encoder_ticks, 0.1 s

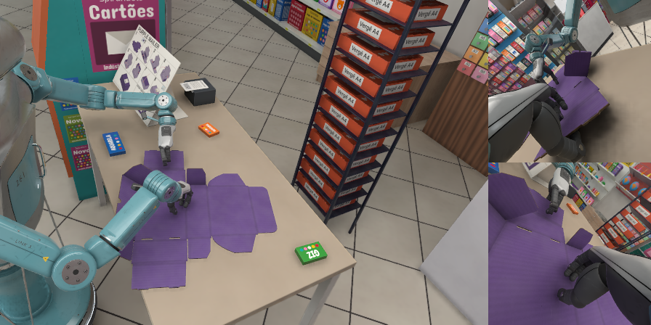R joints 59 11 -45 87 45 -75 -8, 572 2 17, 1 1 -100, 57 82 2, 27, tips 14 28 123, 21 70 125, 4 70 125. L joints 50 44 -31 84 98 -80 -69, 522 233 11, 1 -21 -98, -7 98 -21, 29, tips 16 -17 107, 16 -77 108, 6 -44 74. Torso joints 202. Base. Camera 567 -792 897, 19 74 -64, 98 -13 13
2719,2172,1538,3035,2564,1200,1961,27,14,28,123,21,70,125,4,70,125,2615,2547,1691,3001,3166,1135,1268,29,16,-17,107,16,-77,108,6,-44,74,202,0,0,2048

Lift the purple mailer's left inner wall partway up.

2707,2173,1530,3020,2558,1211,1954,48,16,12,126,22,80,127,4,72,125,2638,2540,1696,3033,3172,1127,1318,29,15,-17,106,16,-77,108,6,-44,74,201,0,0,2048
